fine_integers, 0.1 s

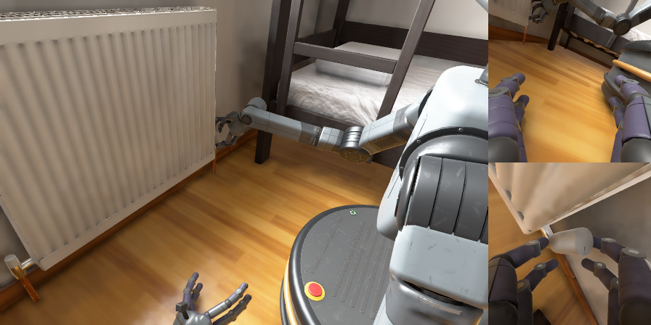R 880 -348 217, 69 6 -72, 69 -37 62, 66, tips 23 -45 176, 22 41 176, -22 31 174, -22 -31 174. L 434 209 92, 13 -99 -7, -92 -14 37, 151, tips 22 88 176, 22 -88 176, -22 -88 176, -22 88 176. Camera 156 585 862, 43 -71 -56, -83 -56 7
88041,-34792,21736,21530,14928,9111,6630,2266,-4464,17553,2211,4086,17622,-2211,3133,17435,-2211,-3110,17442,43356,20895,9173,14983,-8833,9937,15130,2211,8762,17588,2211,-8770,17584,-2211,-8770,17584,-2211,8770,17584

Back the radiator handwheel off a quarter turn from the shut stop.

88548,-34990,21803,20212,17699,9721,6072,2166,-3964,17553,2211,3939,17528,-2211,3895,17519,-2211,-3850,17524,43349,20917,9165,14988,-8831,9940,15130,2211,8762,17588,2211,-8771,17584,-2211,-8771,17584,-2211,8771,17584
